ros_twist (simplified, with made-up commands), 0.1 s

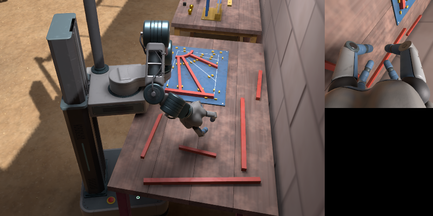R 380 -255 91, 57 38 -72, 82 -31 49, 49, tips 0 -34 157, 34 0 157, 0 34 158, -35 0 158. Base. Camera 100 -1155 980, 9 74 -66, 99 -12 0

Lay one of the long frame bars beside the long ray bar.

twist: {linear: {x: -0.055, y: -0.235, z: -0.017}, angular: {x: 0.04, y: 0.05, z: -0.72}}
gripper: {position: 0.049}
thumb: {thumb_x: 0.000, thumb_y: 0.000, thumb_z: 0.000}
index: {index_x: 0.000, index_y: 0.000, index_z: 0.000}
middle: {middle_x: 0.000, middle_y: 0.000, middle_z: 0.000}
ring: {ring_x: 0.000, ring_y: 0.000, ring_z: 0.000}
cmd_vel: {linear: {x: 0.000, y: 0.000}, angular: {z: 0.00}}
